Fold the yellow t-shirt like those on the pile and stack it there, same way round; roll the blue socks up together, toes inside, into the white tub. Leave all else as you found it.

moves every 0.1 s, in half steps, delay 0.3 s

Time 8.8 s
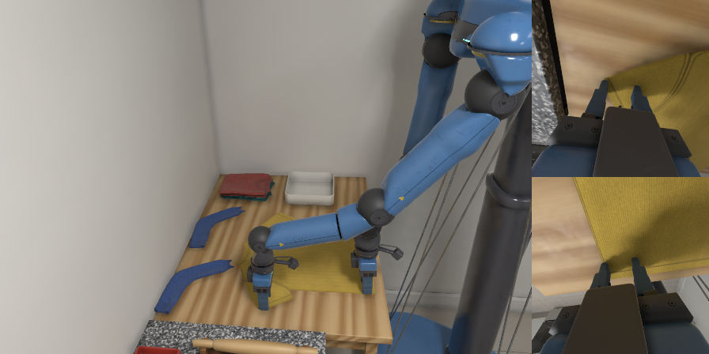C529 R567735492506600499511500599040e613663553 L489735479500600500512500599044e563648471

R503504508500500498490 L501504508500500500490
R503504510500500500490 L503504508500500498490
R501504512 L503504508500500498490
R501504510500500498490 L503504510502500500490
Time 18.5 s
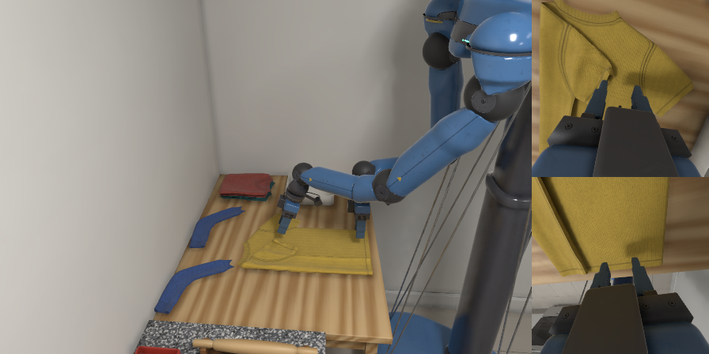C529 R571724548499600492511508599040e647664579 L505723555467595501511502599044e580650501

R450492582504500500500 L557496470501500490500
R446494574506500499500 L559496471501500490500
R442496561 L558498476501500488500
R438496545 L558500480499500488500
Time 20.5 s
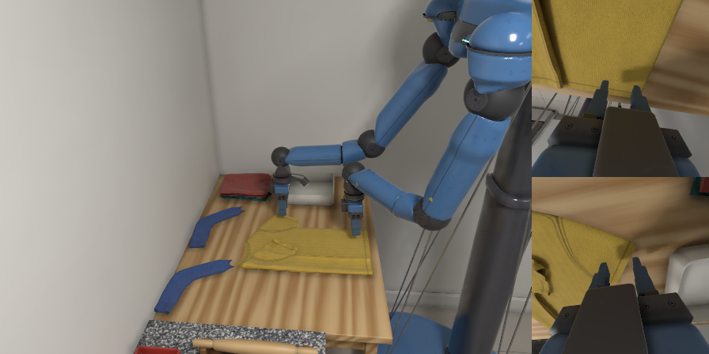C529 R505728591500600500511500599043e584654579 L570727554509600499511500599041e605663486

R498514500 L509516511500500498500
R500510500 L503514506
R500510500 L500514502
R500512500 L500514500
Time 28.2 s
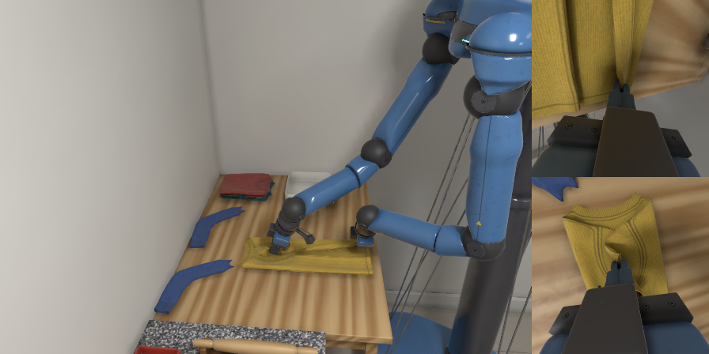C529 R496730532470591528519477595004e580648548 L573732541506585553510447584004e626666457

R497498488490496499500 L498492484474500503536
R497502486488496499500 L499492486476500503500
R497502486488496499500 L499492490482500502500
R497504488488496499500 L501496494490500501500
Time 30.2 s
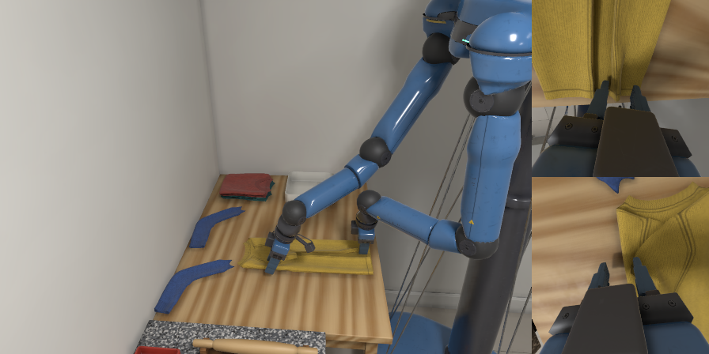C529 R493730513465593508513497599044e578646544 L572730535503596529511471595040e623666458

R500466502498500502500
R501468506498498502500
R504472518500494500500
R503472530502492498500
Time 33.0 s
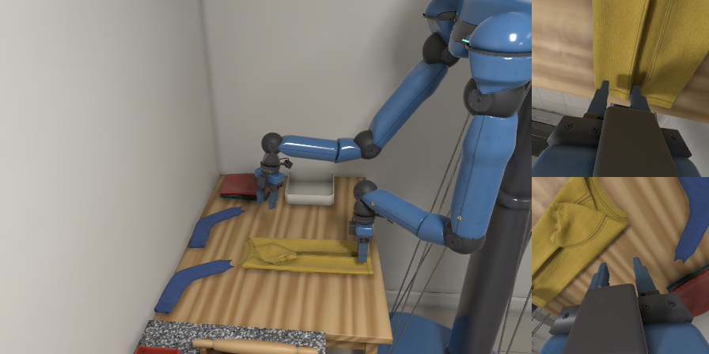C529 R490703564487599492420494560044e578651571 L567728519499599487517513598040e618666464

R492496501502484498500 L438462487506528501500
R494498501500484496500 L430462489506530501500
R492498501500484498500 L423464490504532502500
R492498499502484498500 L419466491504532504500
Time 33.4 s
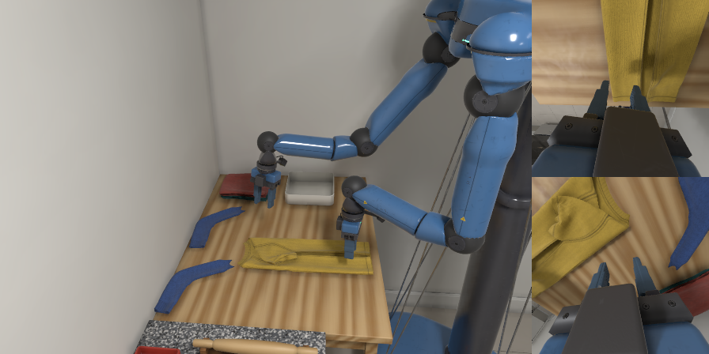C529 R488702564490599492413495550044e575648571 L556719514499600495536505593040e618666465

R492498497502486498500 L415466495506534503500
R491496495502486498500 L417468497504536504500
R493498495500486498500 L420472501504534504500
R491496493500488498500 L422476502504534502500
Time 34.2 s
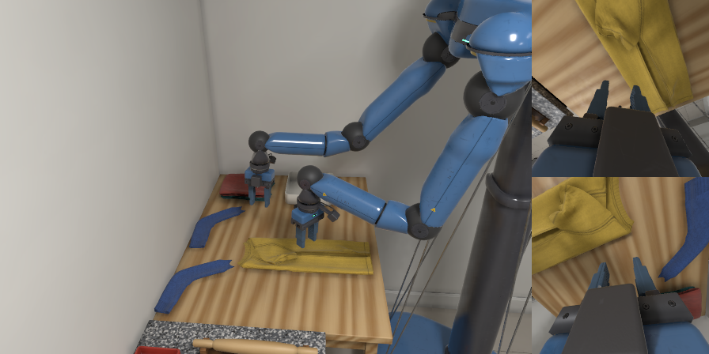C529 R485701562495600491404498529044e568643570 L520705512496600505577500563040e595663476

R492498485500490498500 L447492512502526502500
R492498483500492498500 L447494512502526502500
R490498481500492500500 L447494512502526502500
R489498477500492500500 L449494512502526500503
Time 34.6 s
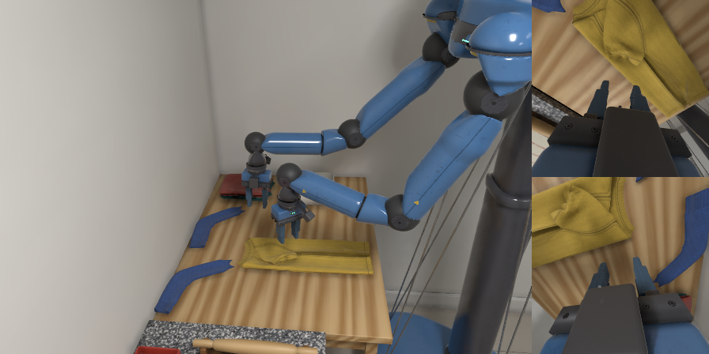C529 R483701560497600492402499520044e565640569 L507703514497600507590500544040e583658480

R491500475500492498500 L451496509500526500500
R489498475500494500500 L453496509500526502500
R495498487 L455496511500526502500
R500498496 L455496511500524502500
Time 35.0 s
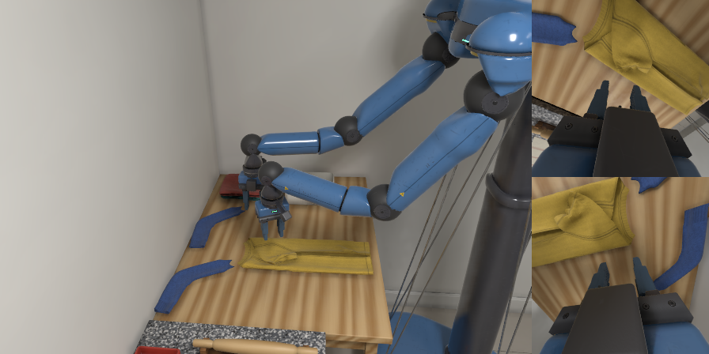C529 R481701555499600491401500514044e561636567 L495702517499600509597499525040e571652483

L457496511500524500500
L457496511500524500500
L459496510500522502500
L465498510500520502500
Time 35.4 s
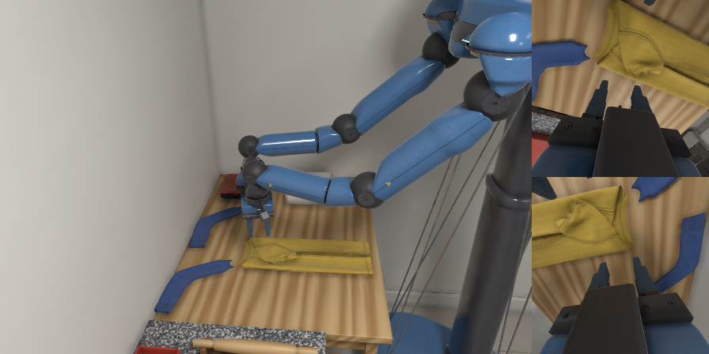C529 R479701552499600491401500512044e559633565 L484702519500600509600500506043e561644486

L479498506500512500500
L494498501500504500500
hold
hold
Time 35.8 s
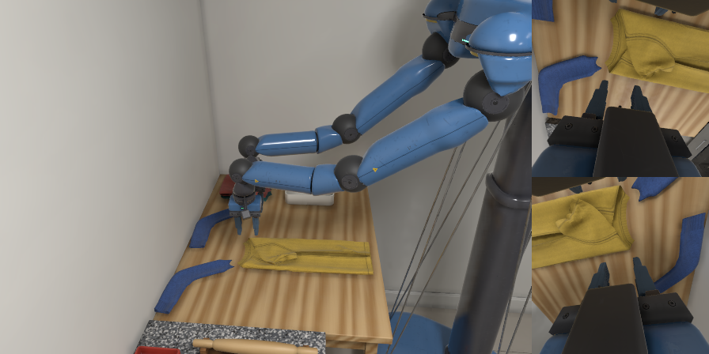C529 R479701552499600491401500512044e559633565 L476701522501600509599500489043e551633489

hold
hold
R500504500 L500504502
R500514500e498512500 L500514502e498512502
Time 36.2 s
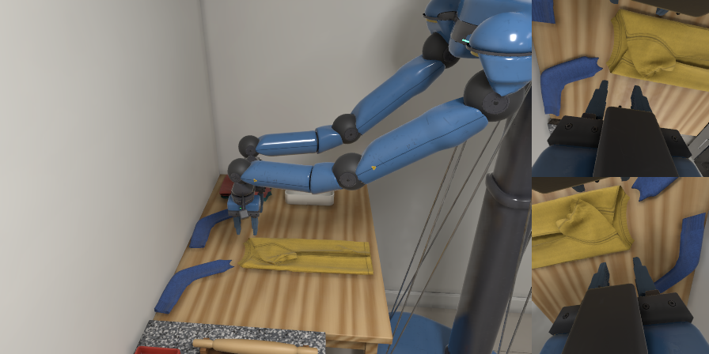C529 R479701552499600491401500512044e559633565 L476701521501600509599500488043e550632489

R500528500e498530500 L500528500e500530500
R500542500e498538500 L500540500e500540500
R500550500e498536500 L500550500e498536502
R500542500e498536500 L500542500e498534500
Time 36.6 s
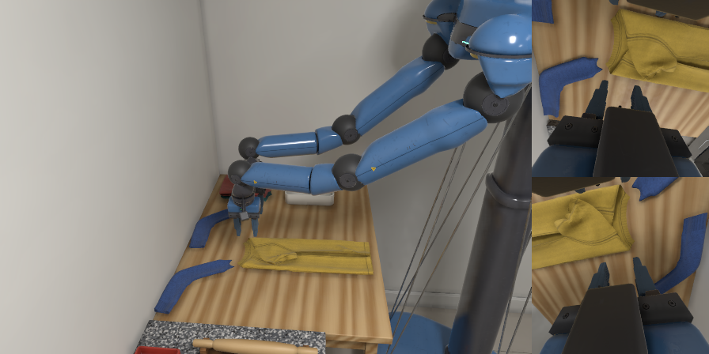C529 R479703552499600491401500512044e559634565 L476704522501600509599500488043e550632490

R500536500e500536500 L500536500e500536500
R502534500e500538500 L500534500e500538500
R502534500e500538500 L500534500e500538500
R500536500e498538500 L500536500e500538500
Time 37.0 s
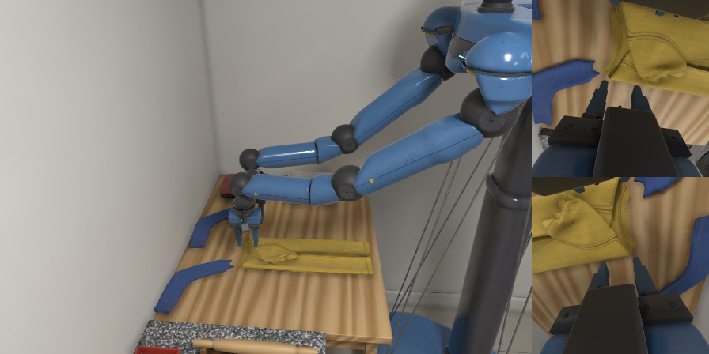C529 R479714552499600491401500512044e559642565 L476714522501600509599500488043e549641490

R500538500e498538500 L500538500e500540500
R500538500e500540500 L500538500e500540500
R502532500e500540500 L502532500e502542500
R502520500e502538500 L502520500e502540500
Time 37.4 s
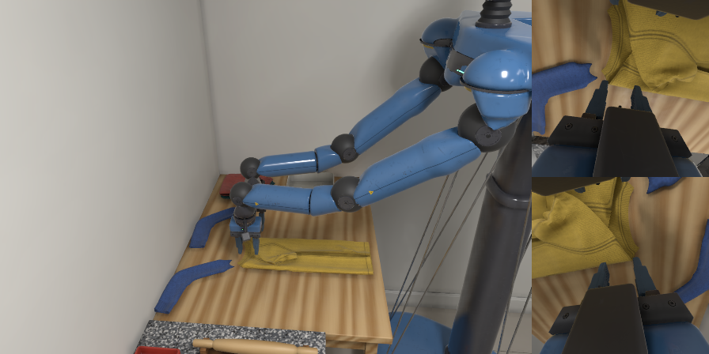C529 R479722552499600491401500512044e559651565 L476722522501600509599500489043e549649490

R502508500e500520500 L500508500e500520500
hold
hold
hold
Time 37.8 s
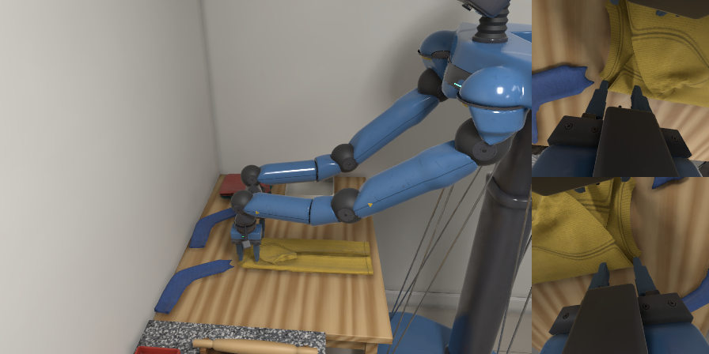C529 R479728552499600491401500512044e559660565 L476728522501600509599500489043e550658490

R500500500
R500502500 L502502500
R500506500500500498500 L502506500498500498500
R502512500 L502512500
R500516500502500498500 L500516500498500498500
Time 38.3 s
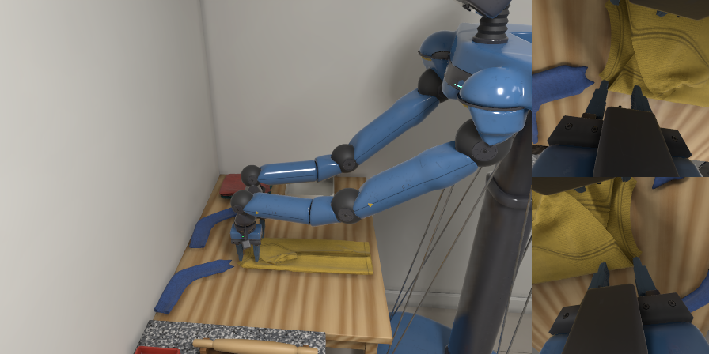C529 R479728552499600491401500512044e559660565 L476728522501600509599500489043e549658490

R502520498502498496500 L500520500498500496500
R500518498502498496500 L500518500
R502518500502500496500 L502518500500500498500
R502514500 L502516500498500498500
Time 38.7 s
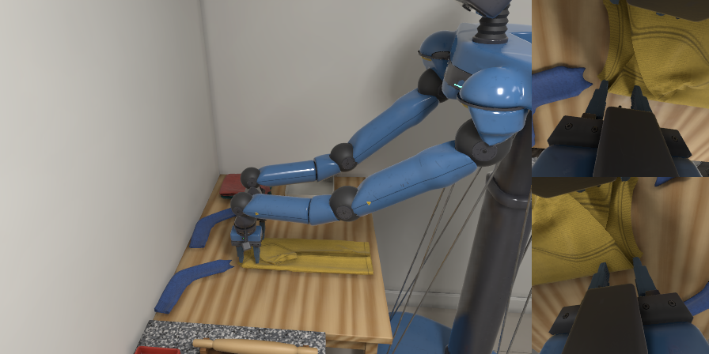C529 R480731552500600492401501512044e558658565 L476731522502600508599498489043e548656490

R502512498500500498500 L502512500498500498500
hold
R500504500
hold
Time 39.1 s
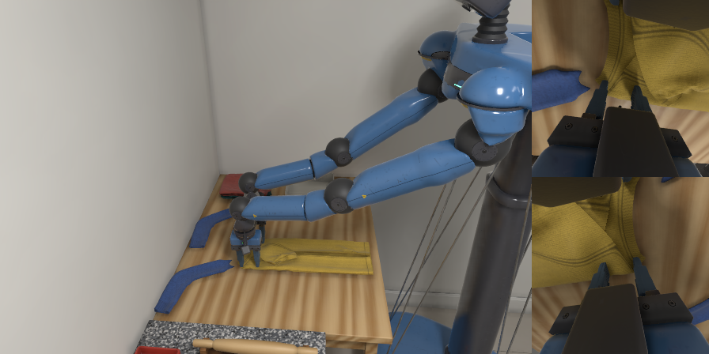C529 R480735552503600493401504511044e554654565 L476735522505600506599496489043e544650492

hold
R504504500500500500493 L504506500500500498494
R506504499500500500490 L506506499500500498490
R508504499500500500490 L510506499500500500490
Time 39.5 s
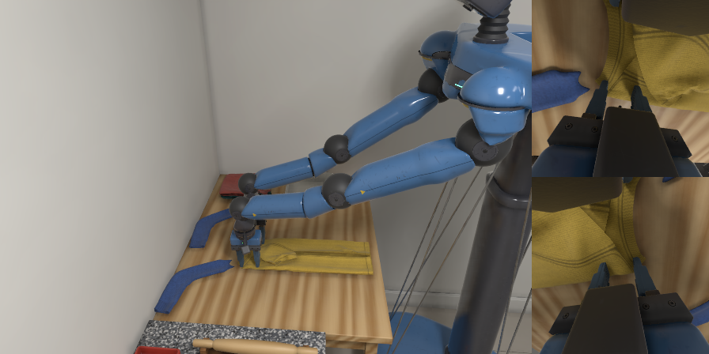C529 R480735552504600493401505511044e553651564 L476735522505600506599496488043e543648492

R508504499500500502500 L510504499500500500490
R508504499500500502490 L512504499500500500490
R510504499500500500490 L512506499502500500490
R508504499500500500490 L510504499502500500490
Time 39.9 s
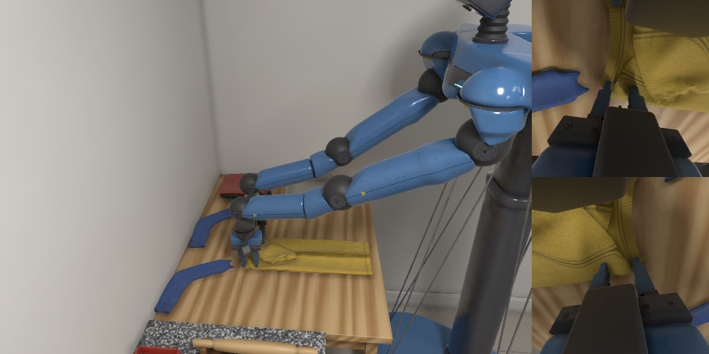C529 R481735552504600493401504511036e555654564 L476735522505600506599496489033e545651492

R508504499500500502490 L510504497500500500490
R508504499500500502491 L510504499500500502490
R510504501500500500492 L510504499500500502493
R510504501500500500495 L510504499500500500493
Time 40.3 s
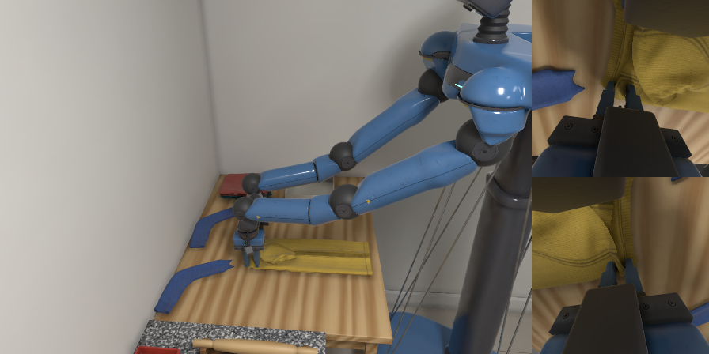C529 R482735552503600493401504511017e558658564 L478735522504600506599497488023e548656491

R510504499 L510506499
hold
R504504502500500500500
hold
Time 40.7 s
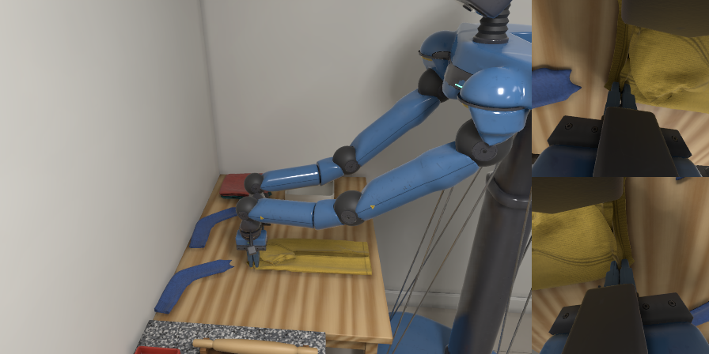C529 R484735551501600493401502511006e561662565 L480735521502600507599498488007e552661490

hold
hold
hold
hold
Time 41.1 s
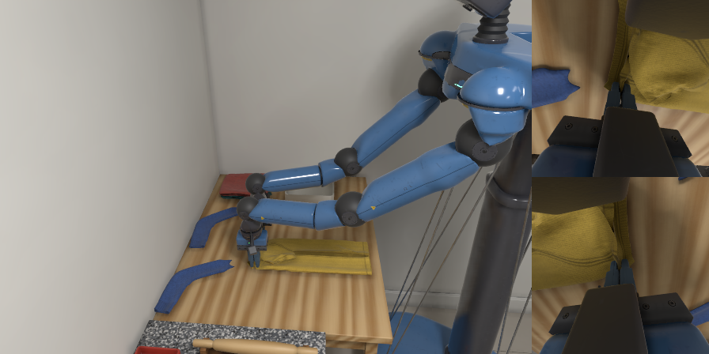C529 R484735551501600493401502511006e562663565 L480735521502600507599498488007e552661490

R502494502500500502500 L504494498500500502500
R504480502498500504500 L506482497500500504500
R508472499498500504500 L510474499502500504500
R508468499499500506500 L510468499503500506500
R510468499499500506500 L510466499503500506500
R512466501501500506500 L512466499503500506500
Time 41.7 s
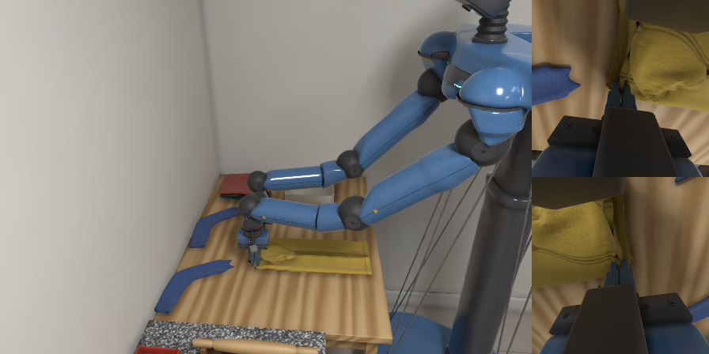C529 R485732551499600492401500511006e564666565 L481732521500600507599500488007e554664489

R514462500501500508500 L516464498503500508500
R520460498499500508500 L522460498501500508500
R528456497499500508500 L528456497501500508500
R534456496499500508500 L534456496503500508500
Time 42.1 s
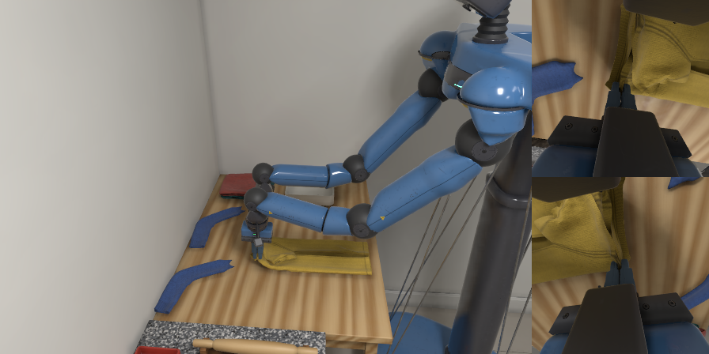C529 R487724551494599492401495511006e569670565 L483724521496599509599505488007e560670487

R538460496499500508500 L538460494503500508500
R538466496501500510500 L538466494503500508500
R540474496501500510500 L540474496503502510500
R542478494499500510500 L542478497501502510500
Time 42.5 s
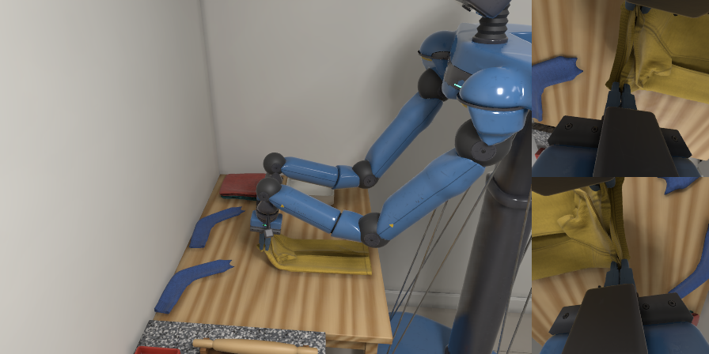C529 R493715551487599491401488511006e577676566 L490715520489599511599512489007e567676485

R544480495499500510500 L544480495501500510500
R548482495501500510500 L546482493501500510500
R550482495501500510500 L550484495501500510500
R552484494501500510500 L552484494503500510500
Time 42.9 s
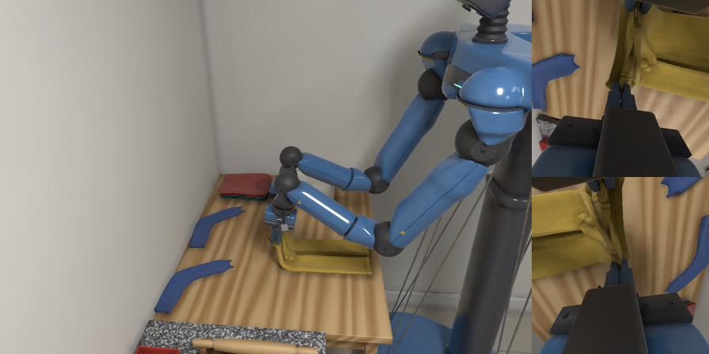C529 R502709549479597491403480511006e586682566 L499709519481597513597520488007e576682483

R554486494501500510500 L554486494503500510500
R554490494499500510500 L554490494501500510500
R552492494499500508500 L552492494501500508500
R552496494501500506500 L552494494501500506500
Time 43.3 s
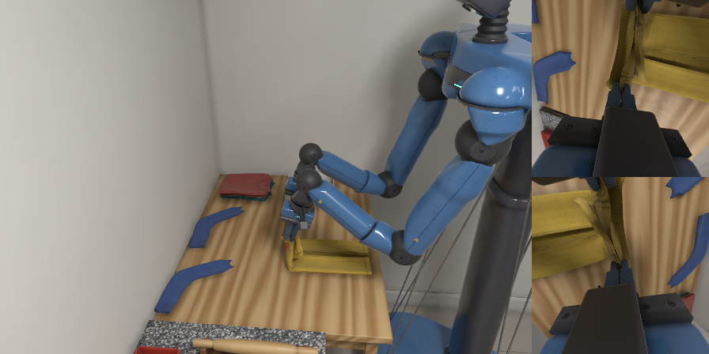C529 R514705548471595492405472511006e598688566 L510705518473595515595528489007e587687479

R552500494501500506500 L552500494501500506500
R552506494500500504500 L551506492500500504500
R554510494500500504500 L554512494500500504500
R553514492 L554516494
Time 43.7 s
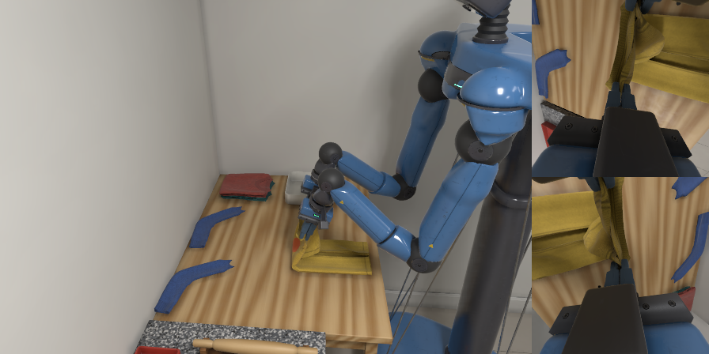C529 R526704547465593492407466511006e610691568 L522704516467593516593534489007e599691475

R554518494500500502500 L554518494500500502500
R552522494500500502500 L552520494500500502500
R548522495500500504500 L550522495500500502500
R546522495 L548524493500500502500
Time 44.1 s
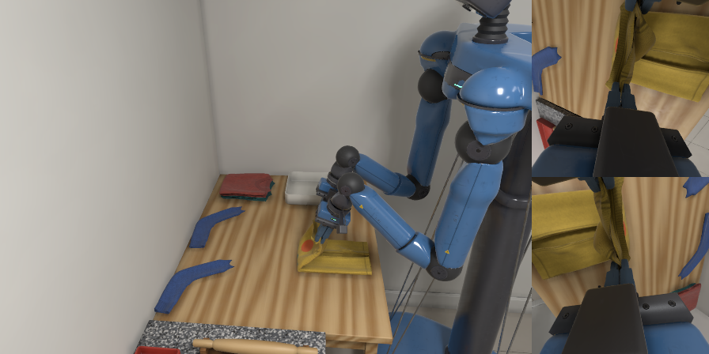C529 R537706545462592492408463511006e623693571 L534706515465592516592537489007e611693469

R544526495 L544526493500500502500
R542528496500500502500 L542528496500500502500
R540530496 L538530496500500502500
R538534496500498502500 L536532496500500502500
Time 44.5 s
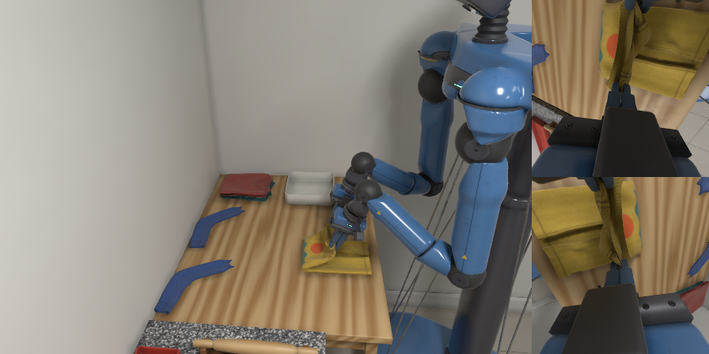C529 R548711544460591492409461511006e636693575 L545712513463592516592539489007e622693461

R534534496 L534532496
R530530497 L530530497
R524526497 L524528497
R520524498 L520526498
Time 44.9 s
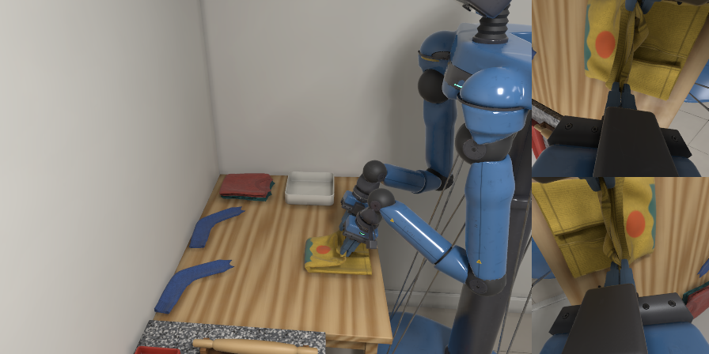C529 R557719543459591492409460510006e647691582 L553718513462591516591540489007e631691453

R518524498 L518522498
R516522500 L518520498
R514518499 L514520499
R510516499 L510518497
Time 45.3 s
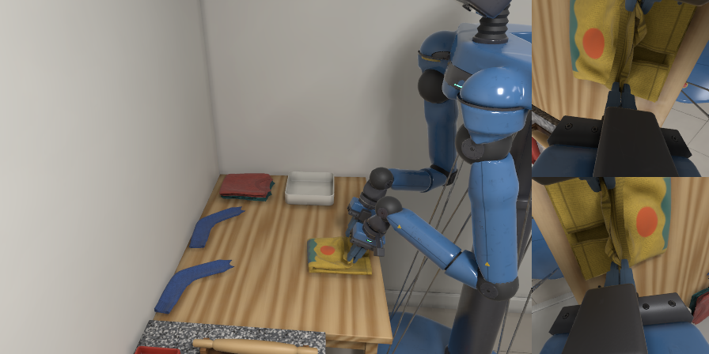C529 R562724542459591492409460510006e653689586 L559725512462591516591540489007e635690447

R506510499
hold
L500500500
hold
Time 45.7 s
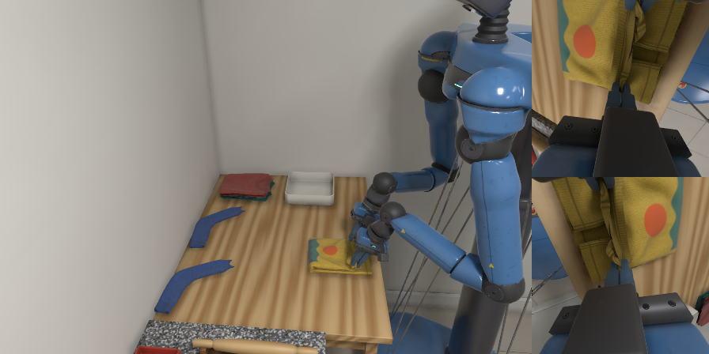C529 R565729542459591492409460510006e655688589 L561729512462591516591540489007e637689444

hold
R506502499502502500500 L506502499
R512504499502502498500 L512504499498500498500
R514504499502500496500 L514504499496500496500
R514502499501500494510 L514504499497498494508
R514502500501502490509 L514502499497498490500
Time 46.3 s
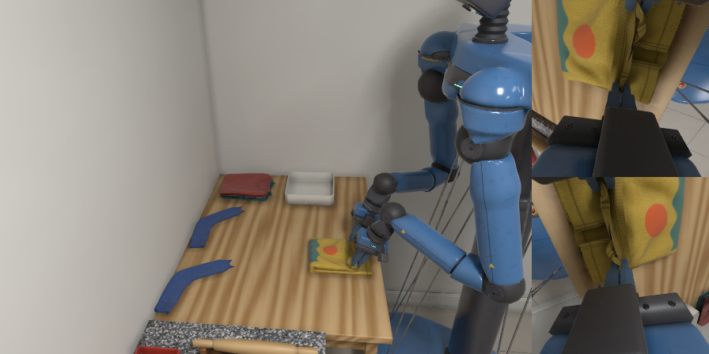C529 R565729542459591493409460510006e655688590 L562729512462591516591540489007e637688443

R514500499502502484523 L516500498496500484523
R514498499502500480500 L514496499496500480500
R516496498499500476538 L514496499493500477531
R516496498499500476500 L514496499493498477500
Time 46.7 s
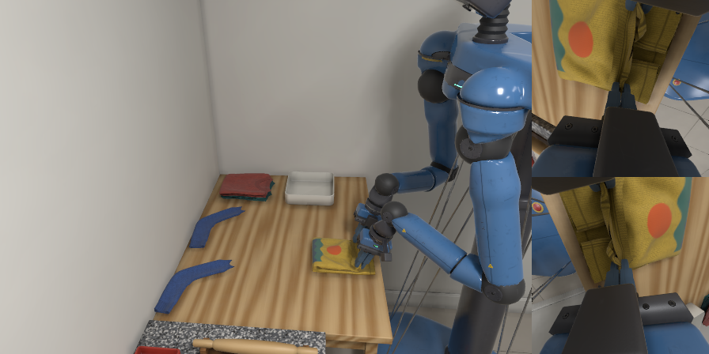C529 R568730542464593494407464511006e655688590 L565730511466593514593536489007e636689443

R514498499502500478500 L514498499494498479500
R512502499502502480500 L512502499494500481500
R510506499500502482500 L510506499496500482500
R508508499500500484500 L510508499496500484500
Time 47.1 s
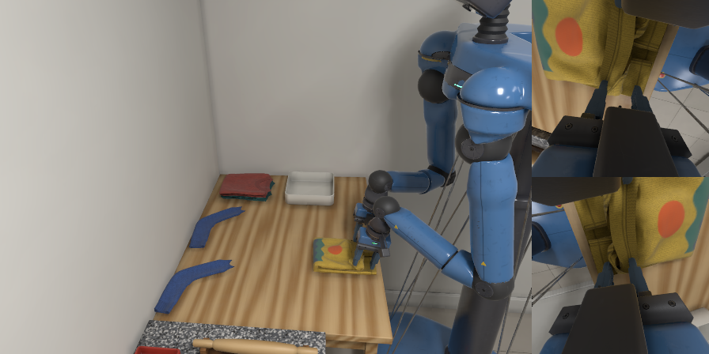C529 R572729541480598494403480511037e650690585 L568729511482598510597519488044e633690449

R508506499501500490500 L510506499497500490500
R510506499501500494500 L508504499500500496500
R512504499 L510504499500500498500
R512500497 L514502499
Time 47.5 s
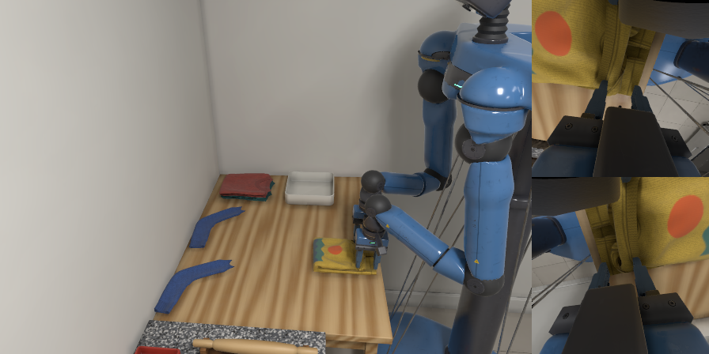C529 R574730541494600495401494511044e645691581 L571730510495600506599506488044e629692454

R514500499 L516502498
R518502498 L518502498
R520502498 L520500498
R522500498 L522500498
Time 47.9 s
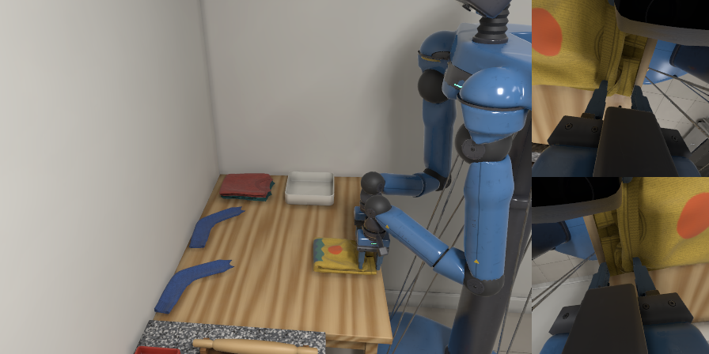C529 R576731540496600496401497511044e646691582 L573731510497600505599503488044e630692453

R524500497 L522500498
R526500497 L526502497
R526500497 L526500497
R516502498 L516500498
